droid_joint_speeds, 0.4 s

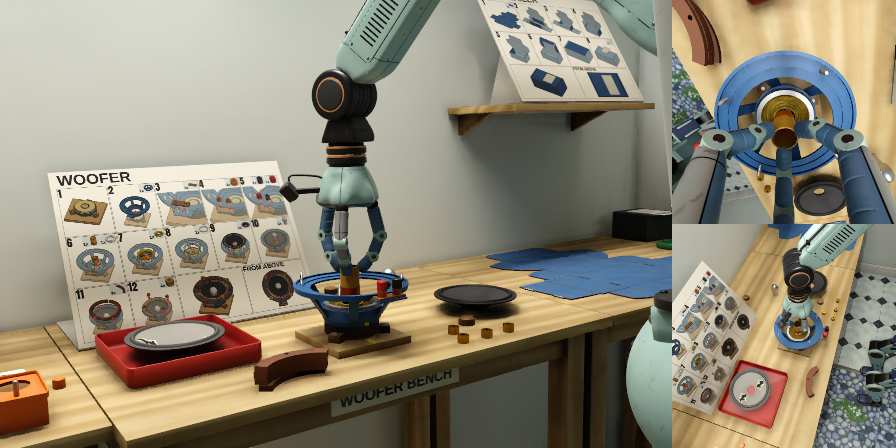R joints -17 32 101 -4 40 69, 472 147 120, 0 0 -100, 65 -76 0, 24, tips 0 -19 146, 18 11 146, -17 10 146. Torso joints 280. Base. Camera -349 746 321, 81 -57 -14, -58 -82 -3

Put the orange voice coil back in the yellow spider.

[0.08, 0.05, -0.06, 0.21, 0.07, -0.26, 0.94, 0.000, 0.000, 0.000, 0.001, -0.004, 0.001, -0.003, 0.001, 0.003, 0.000, 0.000, 0.000, 0.000]
